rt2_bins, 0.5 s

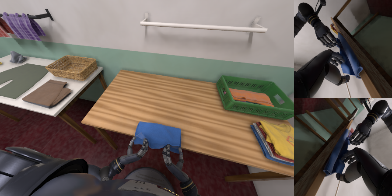R 310 -87 31, 99 3 10, -3 100 0, 47, tips 15 16 125, 21 77 125, 4 77 125, -13 78 121, -28 80 110. L 309 108 31, 99 -3 10, 3 100 1, 47, tips 15 -16 124, 21 -78 125, 4 -78 125, -13 -78 122, -28 -80 109. Base. Head 14 48. Camera 129 19 616, 65 16 -74, 24 -97 0

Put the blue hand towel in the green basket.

0 128 128 128 128 128 128 132 128 128 128 128 128 128 128 128 128 128 128 128 128 128 128 128 128 128 128 128 128 130 128 128 128 128 128 128 128 128 128 128 128 128 128 128 128 93 128 127 128 128
